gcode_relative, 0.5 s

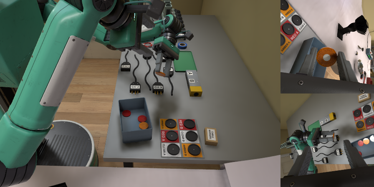R 644 -245 468, 44 59 -68, 0 -76 -65, 62. L 690 -53 234, -13 -86 -50, -67 -29 68, 39. Camera 670 -718 711, -7 74 -67, 100 10 0

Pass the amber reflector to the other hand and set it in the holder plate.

T1 G91 G1 X40.1 Y57.7 Z0.9 A7.4 B12.7 C-11.7 S62.2
T2 G91 G1 X31.7 Y15.7 Z44.9 A-19.8 B3.1 C-0.2 S35.3
